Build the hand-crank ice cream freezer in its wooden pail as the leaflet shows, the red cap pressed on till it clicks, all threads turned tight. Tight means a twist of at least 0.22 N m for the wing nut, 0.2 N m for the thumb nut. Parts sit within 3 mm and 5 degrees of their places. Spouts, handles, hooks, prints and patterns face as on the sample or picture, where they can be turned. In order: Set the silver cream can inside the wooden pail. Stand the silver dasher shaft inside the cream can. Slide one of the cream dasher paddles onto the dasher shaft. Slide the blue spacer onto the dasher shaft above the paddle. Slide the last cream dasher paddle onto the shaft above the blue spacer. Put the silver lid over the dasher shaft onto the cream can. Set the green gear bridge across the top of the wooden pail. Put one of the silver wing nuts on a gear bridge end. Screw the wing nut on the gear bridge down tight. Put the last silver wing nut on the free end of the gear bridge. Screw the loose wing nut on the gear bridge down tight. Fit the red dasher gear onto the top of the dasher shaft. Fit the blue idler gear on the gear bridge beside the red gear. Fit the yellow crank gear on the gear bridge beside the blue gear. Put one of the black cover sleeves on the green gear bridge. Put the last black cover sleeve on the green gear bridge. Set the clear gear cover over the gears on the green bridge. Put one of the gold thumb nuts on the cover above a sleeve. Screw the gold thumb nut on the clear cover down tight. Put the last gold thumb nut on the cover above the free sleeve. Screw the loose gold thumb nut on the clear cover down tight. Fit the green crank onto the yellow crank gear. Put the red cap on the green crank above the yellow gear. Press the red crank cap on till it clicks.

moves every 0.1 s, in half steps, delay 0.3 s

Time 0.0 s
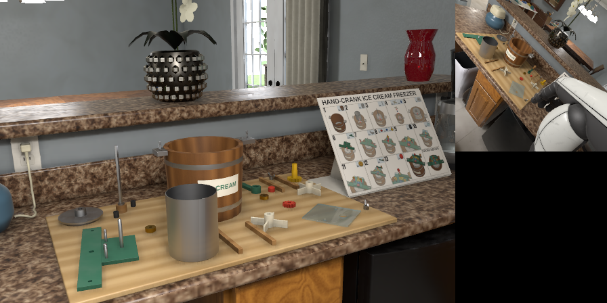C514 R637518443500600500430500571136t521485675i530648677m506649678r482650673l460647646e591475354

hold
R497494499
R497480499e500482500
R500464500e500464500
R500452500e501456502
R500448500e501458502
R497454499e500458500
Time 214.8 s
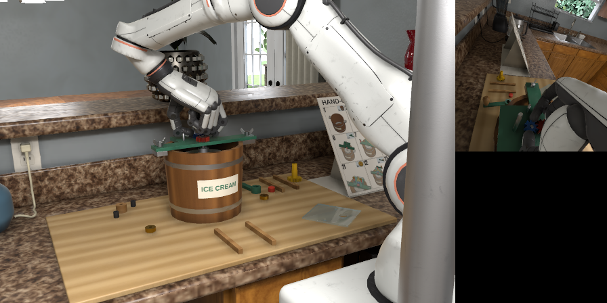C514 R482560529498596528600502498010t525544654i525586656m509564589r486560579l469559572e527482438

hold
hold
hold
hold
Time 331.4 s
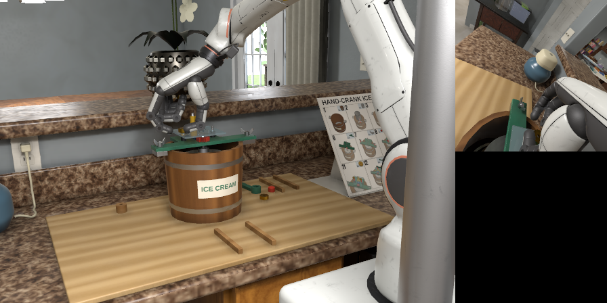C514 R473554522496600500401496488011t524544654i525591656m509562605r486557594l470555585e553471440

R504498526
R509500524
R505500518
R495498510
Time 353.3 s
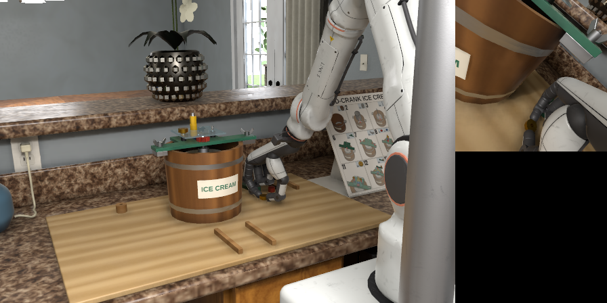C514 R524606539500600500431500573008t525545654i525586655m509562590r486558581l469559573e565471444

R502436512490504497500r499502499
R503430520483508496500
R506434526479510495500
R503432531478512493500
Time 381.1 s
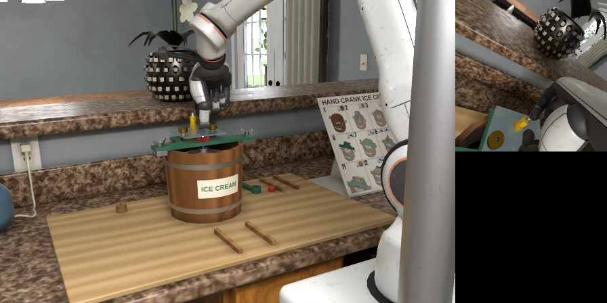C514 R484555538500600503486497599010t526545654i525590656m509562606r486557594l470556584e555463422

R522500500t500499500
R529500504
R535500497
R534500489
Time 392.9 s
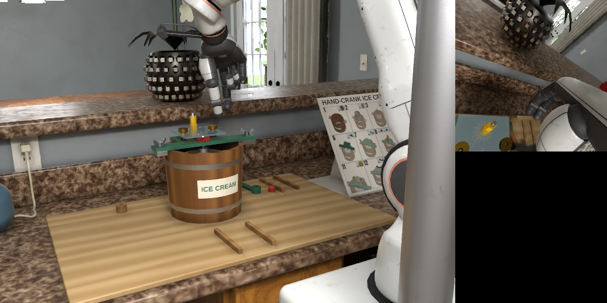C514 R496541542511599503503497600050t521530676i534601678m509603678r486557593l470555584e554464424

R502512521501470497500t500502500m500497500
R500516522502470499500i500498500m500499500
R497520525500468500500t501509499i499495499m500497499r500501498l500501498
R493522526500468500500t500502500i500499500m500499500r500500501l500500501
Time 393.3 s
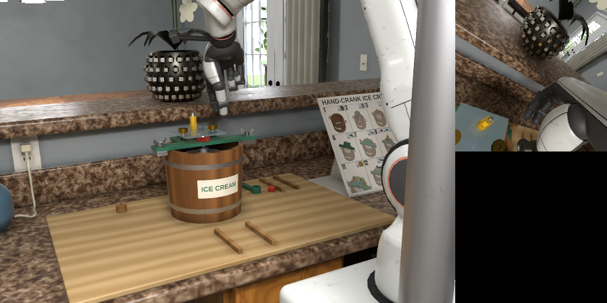C514 R496543547514599505481498598040t521535676i534596678m509597678r486557593l470555584e555464426

R494526528501468502500t500505499i500498499m500497499r500500499l501500500
R499530530499468503500t499497501i501502501m500500501r499500501l501500501
R507536536498470505500i500502500
R514548542496470506500r500500501
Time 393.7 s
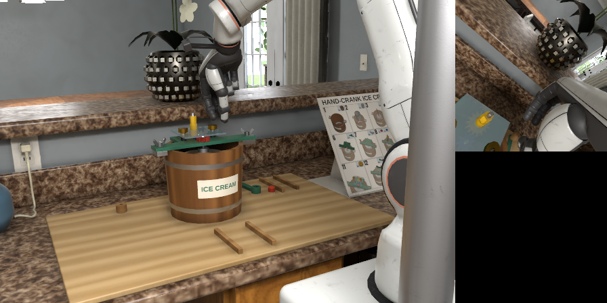C514 R495549553513599508458498591033t522540676i533593678m509595677r486557593l470555584e555466431

R527558543495472508500
R538568543494476511500
R544572543492480512500
R546576540491482510500
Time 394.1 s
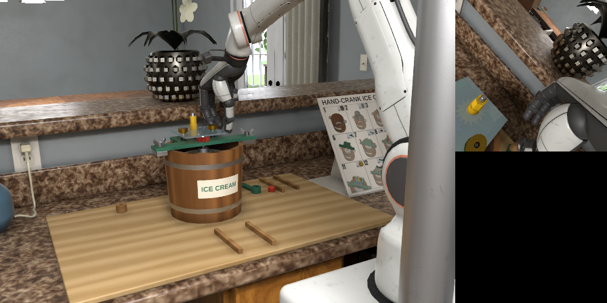C514 R497559562509599507438500578036t521537677i533595678m509595678r486557594l470556584e555471441

R541570534493486509500
R533560526495490508500
R521544516498494505500
R508530505499498503500
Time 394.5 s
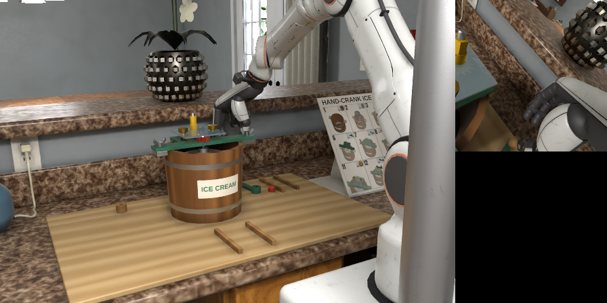C514 R506575570502600501428500569036t521537677i533595678m509595678r486557594l470556584e558480455

R501512497
R501504497
hold
hold
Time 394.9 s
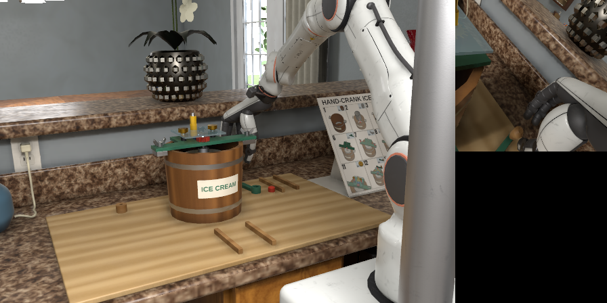C514 R509583573499600500426500567036t521537677i533595678m509595678r486557594l470556584e559484459

hold
hold
hold
R499496496
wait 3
R497508497
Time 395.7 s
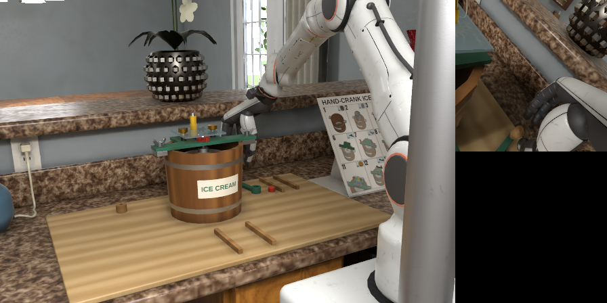C514 R508583573499600500426500567036t521537677i533595678m509595678r486557594l470556584e559483459

R494518496
R497530497
R499534498
R499532498
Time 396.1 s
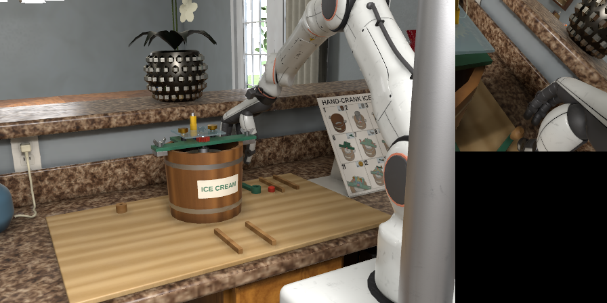C514 R508585572500600500426500567036t521537677i533595678m509595678r486557594l470556584e558484460

R499522498
R501510497
hold
hold
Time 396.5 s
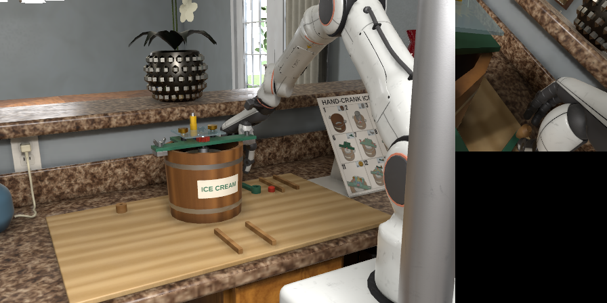C514 R507591572500600500426500567036t521537677i533595678m509595678r486557594l470556584e558486462

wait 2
Rt500507500i500496501m500494500
Ri500496501
Rt500507500i500495500m500494500
Rt500506499i500493499m500494499
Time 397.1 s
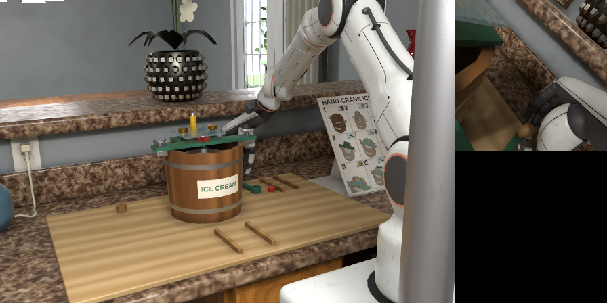C514 R507592572500600500426500567034t521539677i533595678m509594678r486557594l470556584e558486462

Rt500506500i500493500m500494500
Ri500494500m500495500
Rt500501500i500499500m501500500
R501500497t501510497i499496498m500497498r500500498l500500499
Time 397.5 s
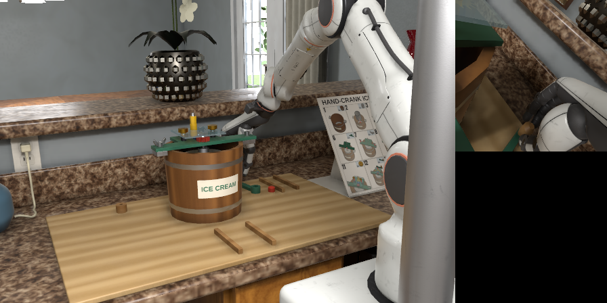C514 R507592572500600500426500567018t521547677i534587678m509585678r486557594l470556584e558486462

Rt502519493i498491496m500492496r500500496l500500496
Rt503525491i498488496m499489495r500500496l501500496
Rt503523492r500500496l501501496
Rt502523492i498486496m499488495r500500496l501501496
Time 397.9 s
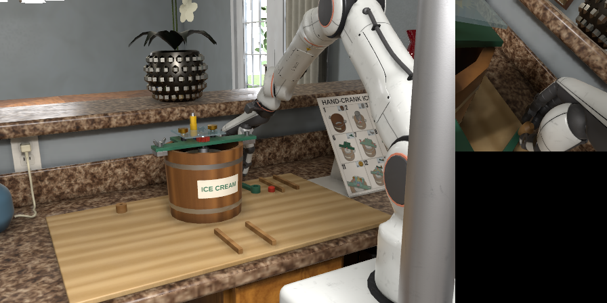C514 R507592572500600500426500567016t521549677i534586678m509585678r486557592l470556583e558486462

Rr500500496
Rr500501496l500501497
Rr499501496l500501497
R502492499
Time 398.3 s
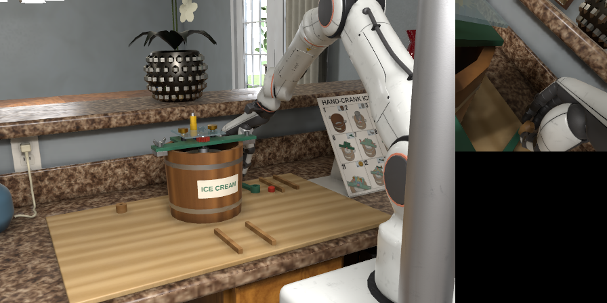C514 R507592572499600500426500567014t521549676i534586678m508583677r486557587l470557578e558486462

R502480499m500490496r499501496l500501497
R499458498501502497500
R497436497503510497500
R493420498504518494500r500502499l500501499
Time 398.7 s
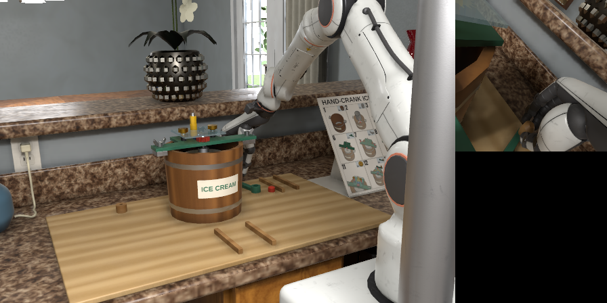C514 R507591572499600500426500567014t521549676i534586678m508583677r486558582l469558574e558486461

R492414501503526492500
R488416502503532490500
R488418502504534488500r500502499
R487422501504534488500
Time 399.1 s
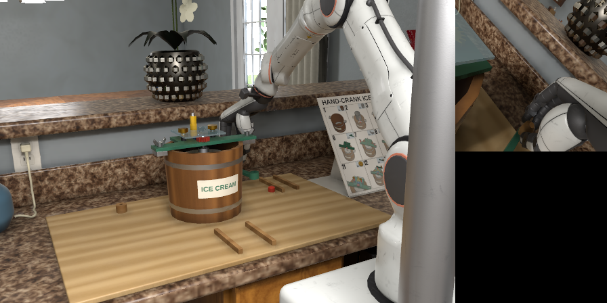C514 R506577573502600502433500574014t521549676i534586678m509583678r486559580l469559573e557479454

R487424501503534490500
R487428501503534490500
R487434501501534491500
R486438497499534492500
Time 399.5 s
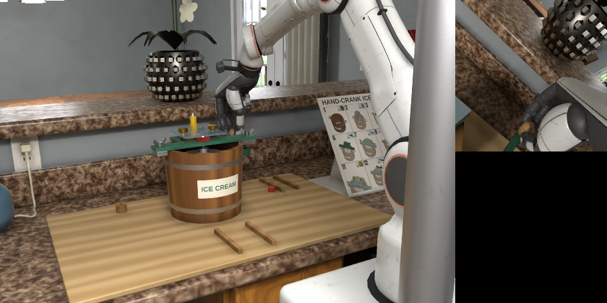C514 R504560573510599502454502589014t521549676i534586678m509583678r486561579l469560572e553476449

R487446494499534492500
R486450492498536494500
R488454490499536496500
R489458487497534497500
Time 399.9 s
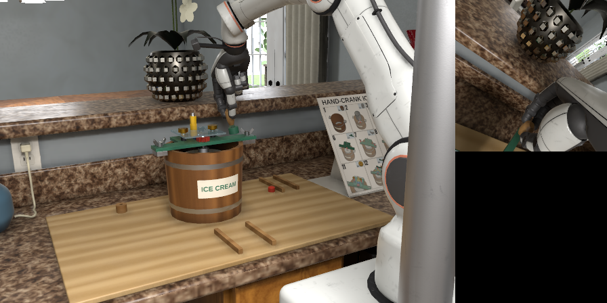C514 R501546573515599499479504598014t521549676i534586678m509583678r486561579l469560572e548478449

R486462482497534499500
R488466479498534501500
R492468473499536503500
R495472470499536503500
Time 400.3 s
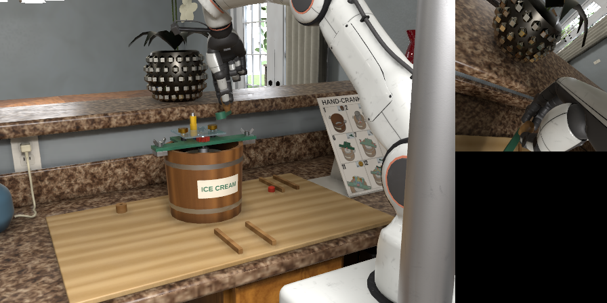C514 R498536571515599494506505600014t521549676i534586678m509583678r486561579l469560572e542483452

R495476465500534504500
R499480460502534506500
R504482454504532505500
R507484450504532505500
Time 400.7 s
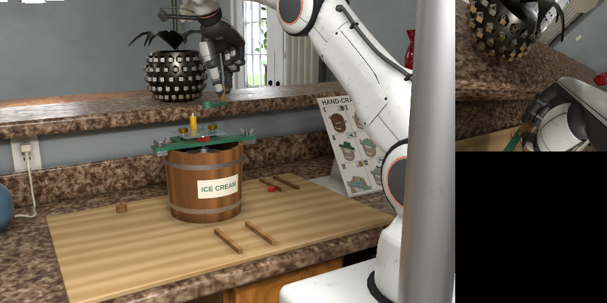C514 R496529565510599492533505594014t521549676i534586678m509583678r486561579l469560572e538485452

R507488446506534504500
R509492445508534503500
R509494445508532503500
R509504456505526502500
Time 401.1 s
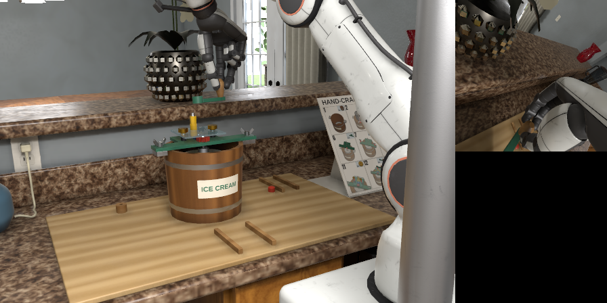C514 R496526556503600494555503583014t521549676i534586678m509583678r486561579l469560572e539479445

R507516474503514501500
R504520488500506500500
hold
hold
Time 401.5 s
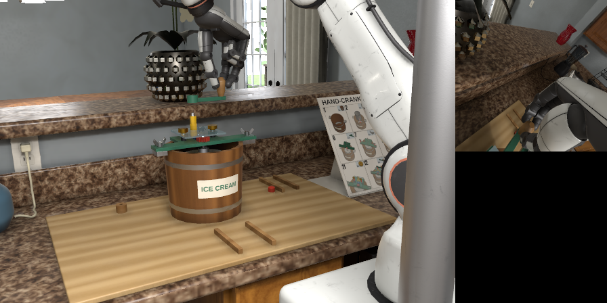C514 R497526546500600501572499570014t521549676i534586678m509583678r486561579l469560572e541474438

hold
hold
hold
R504500500
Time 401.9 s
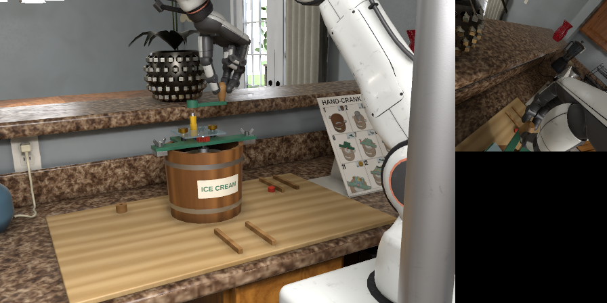C514 R497528546500600501572499569014t521549676i534586678m509583678r486561579l469560572e541474438

hold
R504498499
Rt503523492i497486495
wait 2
R502502499499502498500
R500504500497504497500
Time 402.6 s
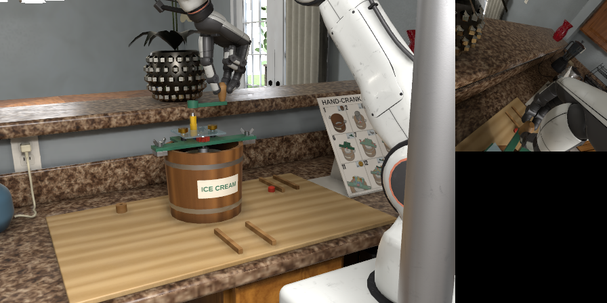C514 R497528546500600501572499569014t521549676i534586678m509583678r486561579l469560572e541474438

R498506501496506495500
R501508502496506495500
R498510505491504493500
R497510510484500493500
